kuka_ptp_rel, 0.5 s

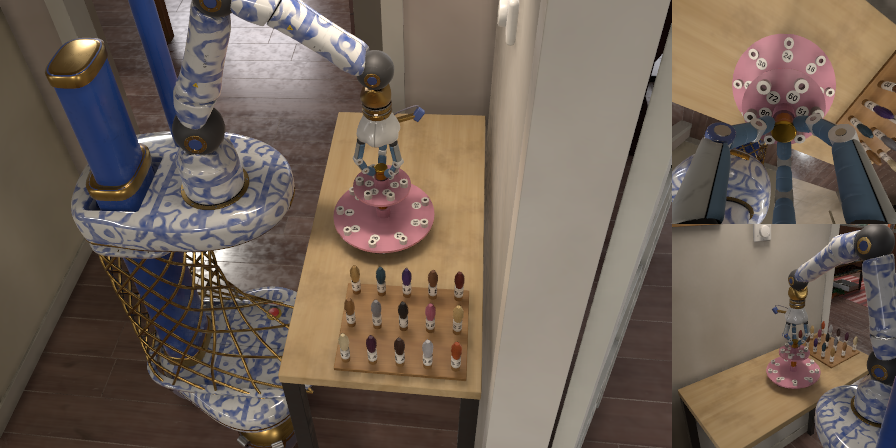R joints -8 12 -8 115 2 53 91, 448 3 1006, 0 0 -100, -5 -100 0, 24, tips 0 -20 146, 17 11 147, -16 10 146. Torso joints 541. Base. Camera 617 -1146 2070, -16 67 -73, 99 15 -9

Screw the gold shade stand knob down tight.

PTP_REL {A1 -2.10, A2 0.08, A3 -2.47, A4 -0.02, A5 0.71, A6 -0.06, A7 51.25}
GRIP(8.9)
SET_thumb({thumb_x 0.0, thumb_y -10.5, thumb_z 5.6})
SET_index({index_x 13.6, index_y 8.1, index_z 9.1})
SET_middle({middle_x -13.9, middle_y 8.2, middle_z 9.0})
